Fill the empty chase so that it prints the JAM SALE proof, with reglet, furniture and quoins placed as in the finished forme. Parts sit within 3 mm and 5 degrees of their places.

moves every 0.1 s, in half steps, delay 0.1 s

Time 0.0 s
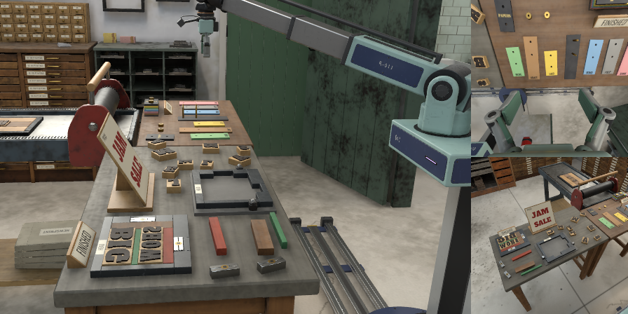C519 R475572731500600500486500599096e494522717

hold
R503500490500502500500
R505502476500504500493
R509504452500510500500
R514506429500514500485
R519506401500520500500
R525508377500524500491
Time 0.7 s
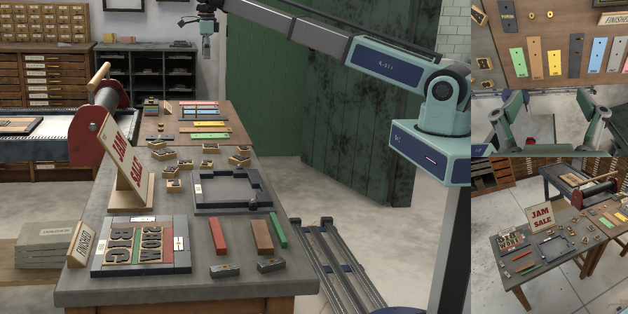C519 R476573725500600500490500600083e496522712

R528510361500528500500
R528512355500528500493
R528514353500530500500
R528514351500530500494
R530516351498530500500
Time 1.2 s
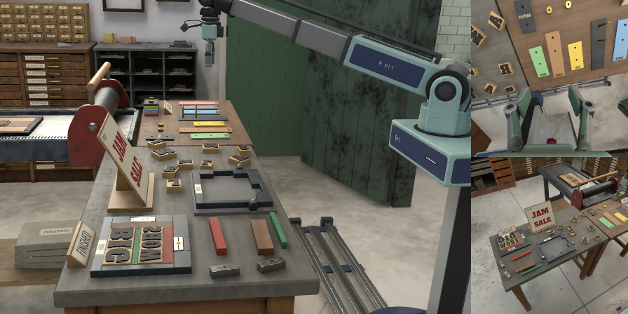C519 R481575699500600501508500600067e502524688

R530516351498528500493
R530518353498528500500
R528518353500528500493
R528520353500530500500
R528520353500530500493
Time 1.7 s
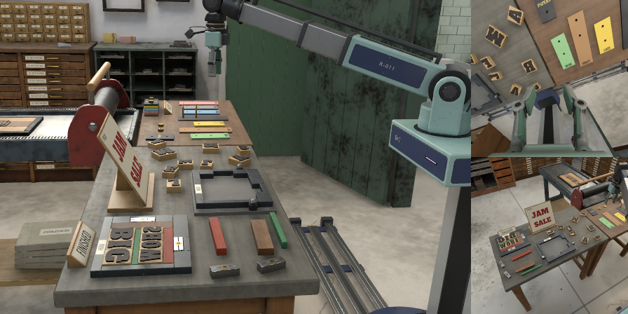C519 R486578671500600500528500596045e509528662

R530522353498530500500
R530522353498530500500
R530524353498530500500
R528524353498528500500
R528524353498528500500
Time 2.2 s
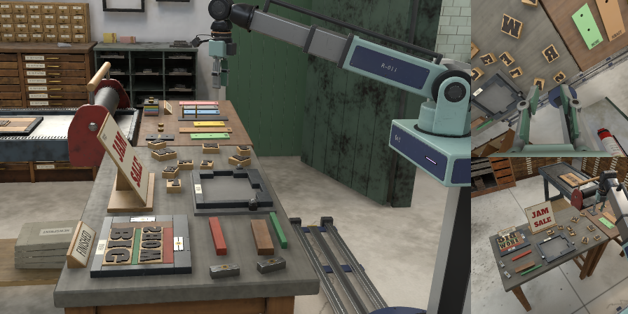C519 R492582642500600500547500588038e515532636

R528526353500528500500
R530526353500530500500
R530528353500530500500
R530530353498530500500
R528532355498528500500
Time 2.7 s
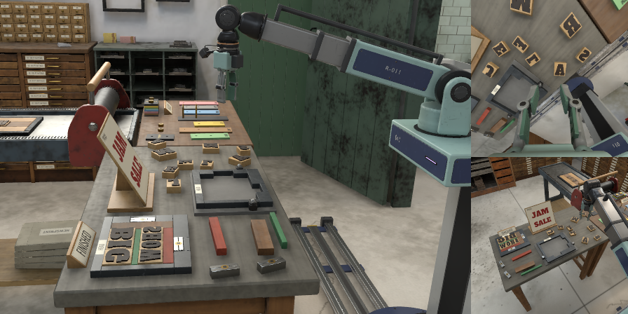C519 R497587613500600501563499578038e522537611

R528532355498528500500
R528532355498528500500
R530534355498530500500
R530534355500530500500
R528536355500528500500
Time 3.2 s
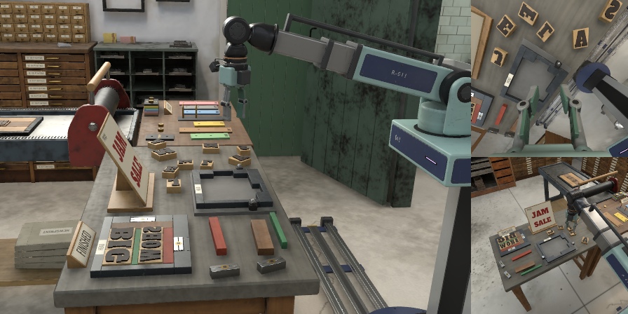C519 R503594585500600500577500564038e527542588

R528538355500528500500
R528540355498528500500
R528540357498528500500
R528542357498528500500
R528544357498528500500
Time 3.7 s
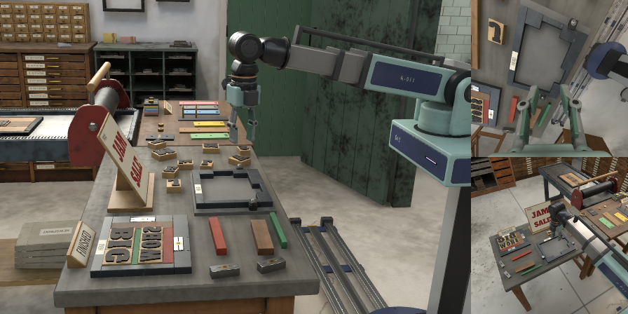C519 R508601557500600501588500548038e532549564

R528546357498528500500
R528548359498528500500
R528550359500528500500
R528552361500528500500
R528558361500528500500
